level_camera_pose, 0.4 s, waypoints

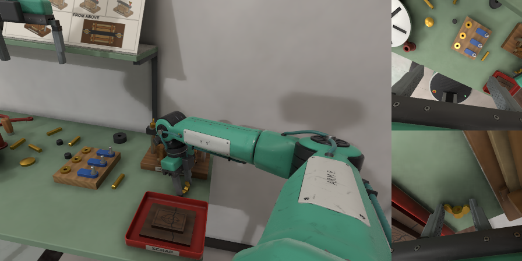R 9 483 476, 23 96 -14, 52 0 86, 44. L -377 129 509, 0 100 0, 99 0 17, 110. Camera 503, 5 50 86, 100 -10 0
R502621369523596486552500586044 L406532377500600500599500517110

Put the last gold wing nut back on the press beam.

R502618369522597488552498585039
